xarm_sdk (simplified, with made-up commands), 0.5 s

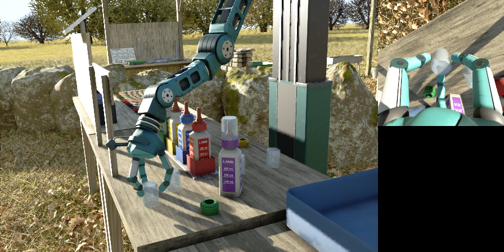R 534 224 851, 0 0 -100, -82 -57 0, 49, tips 0 -33 153, 29 17 153, -28 16 153. Base. Camera 740 1091 1250, -34 -90 -26, -93 37 -5
arm.set_servo_cartesian([534.0, 224.5, 850.8, 179.8, 0.0, -55.3])
arm.set_gripper_position(283)
arm.move_thumb(0.0, -33.3, 152.6)
arm.move_index(28.6, 16.5, 152.6)
arm.move_middle(-28.0, 16.2, 152.8)
base.move(0.0, 0.0, 0.0)

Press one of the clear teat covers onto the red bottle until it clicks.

arm.set_servo_cartesian([533.6, 224.5, 841.5, 179.9, 0.0, -55.3])
arm.set_gripper_position(148)
arm.move_thumb(0.0, -21.7, 149.8)
arm.move_index(15.5, 8.7, 148.9)
arm.move_middle(-13.8, 8.3, 148.1)
base.move(-0.3, 0.0, 0.0)
